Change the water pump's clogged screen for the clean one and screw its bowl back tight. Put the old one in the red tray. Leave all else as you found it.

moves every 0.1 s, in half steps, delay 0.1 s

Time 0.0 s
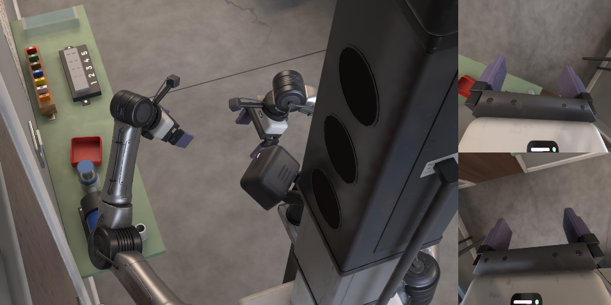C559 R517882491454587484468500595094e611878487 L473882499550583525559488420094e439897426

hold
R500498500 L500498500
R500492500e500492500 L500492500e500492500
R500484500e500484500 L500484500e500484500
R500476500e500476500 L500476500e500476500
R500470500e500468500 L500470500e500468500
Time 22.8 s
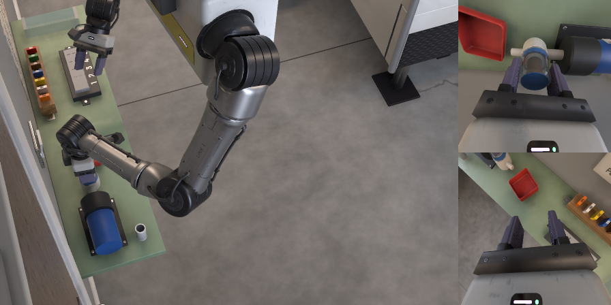C559 R409908562476571434406500535046e443833659 L411929495500600500521500402048e480872452

L500500503500400500500
L500500503500398500500
L500500503500400500500
L500500503500400500500e522512555
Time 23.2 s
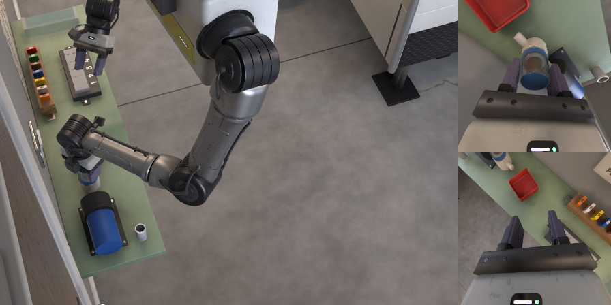C559 R409908562476571434406500535046e443833659 L411929495500600500588500453048e486877462

L500500503500400500500
L500500503500400500500
L500500503500400500500
L500500503501406502500e511500558
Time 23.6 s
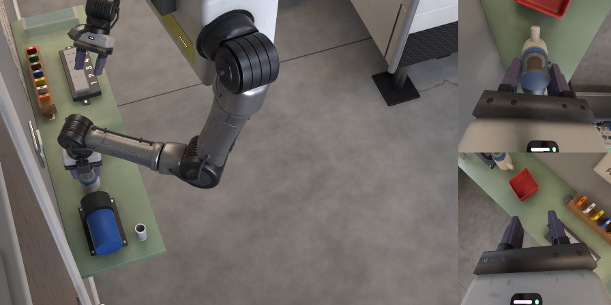C559 R409908562476571434406500535046e443833659 L412929495500600500596500526048e491879475

L500500503501442502500
L500500503501480502510
hold
hold
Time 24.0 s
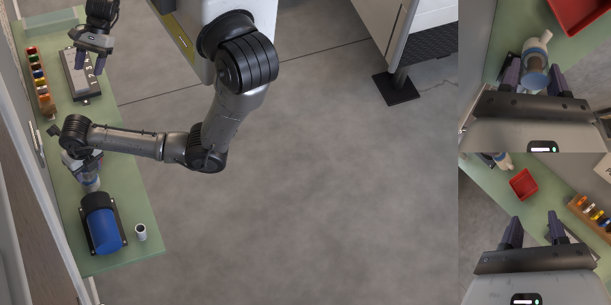C559 R409908562476571434406500535046e443833659 L412929495500600500575500566048e492879483

hold
hold
hold
L500500500500544500500
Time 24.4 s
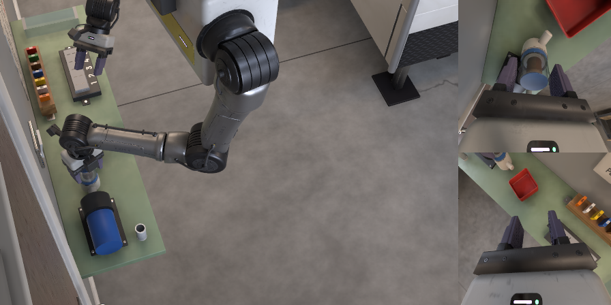C559 R409908562476571434406500535046e443833659 L412929495500600500575500566058e493879483

L500500500500588500500
L497500497500604500500e481498430
L499500498500606500500
L499500498500606500500
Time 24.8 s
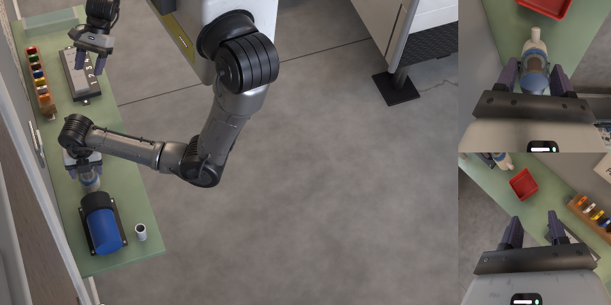C559 R409908562476571434406500535046e443833659 L411929496500600500600500510058e490879474

L500500500500604500500
L500500500500604500500e470484439
L500498500500604500500
L499498498499604498500
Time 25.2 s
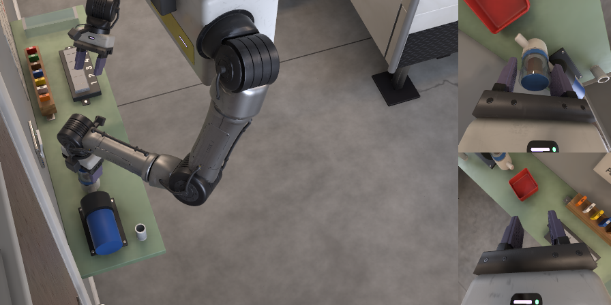C559 R409908562476571434406500535046e443833659 L411929496499600500583500444058e485876460

L500500500500604497500
L500500500502604499500
L499500498500604500500e465472454
L500500500500604500500
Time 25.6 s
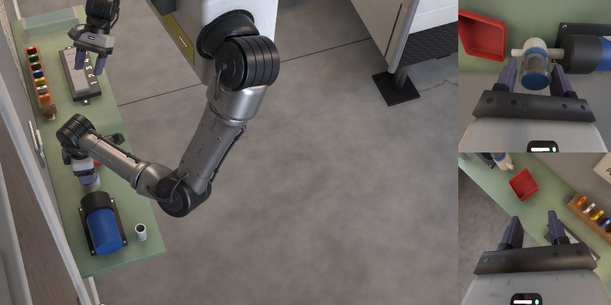C559 R409908562476571434406500535046e443833659 L411929495500600500518500402058e479872450

L500500500502604499500
L500500500502604499500
L500500500500606500500
L500498500500606500500
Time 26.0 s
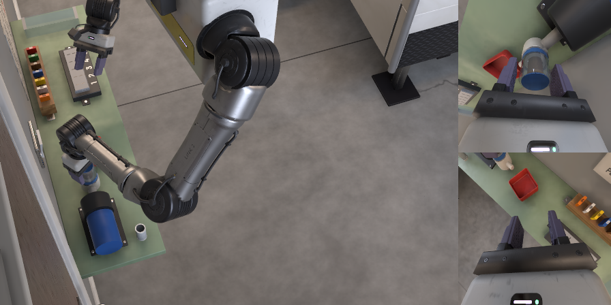C559 R409908562476571434406500535046e443833659 L411929495500600500435500424058e471865442

L500498500500604500500
L500500500500604500500e461462478
L500500500500604500500
L497498500500604500500
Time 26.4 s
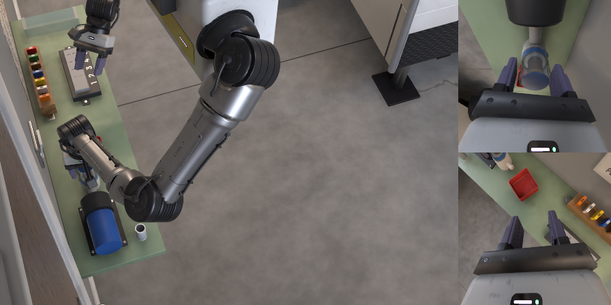C559 R409908562476571434406500535046e443833659 L412929495500600500400500494058e463858437

L500500500500598500500
L500500500500560500500
L500500500500520500500
hold
